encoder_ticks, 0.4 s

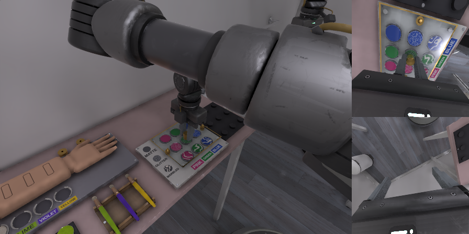R joints 120 36 -117 109 -75 20 159, 506 -279 229, 0 0 -100, 0 100 0, 110. L joints 95 32 -117 116 -67 -6 -81, 447 229 41, 0 0 -100, -96 -29 0, 21. Torso joints 721. Base. Camera 20 497 521, 69 -37 -63, -45 -89 2
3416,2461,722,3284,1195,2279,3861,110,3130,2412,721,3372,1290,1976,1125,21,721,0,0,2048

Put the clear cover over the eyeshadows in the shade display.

3416,2461,722,3283,1195,2279,3861,110,3130,2412,721,3371,1290,1976,1125,43,721,0,0,2048
